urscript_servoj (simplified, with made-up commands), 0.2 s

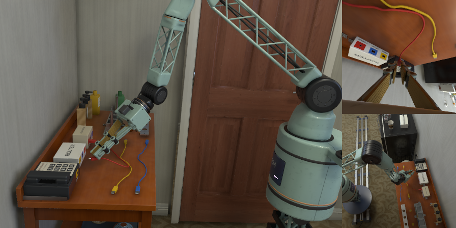R joints 9 50 118 -55 -44 12, 896 56 90, 62 48 -62, -61 79 0, 14. Torso joints 143. Camera 716 1161 652, -8 -94 -33, -100 6 8
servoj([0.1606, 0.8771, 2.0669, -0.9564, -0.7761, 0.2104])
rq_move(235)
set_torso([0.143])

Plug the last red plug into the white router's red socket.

servoj([0.1553, 0.8604, 2.1425, -0.6646, -0.7775, 0.1089])
rq_move(255)
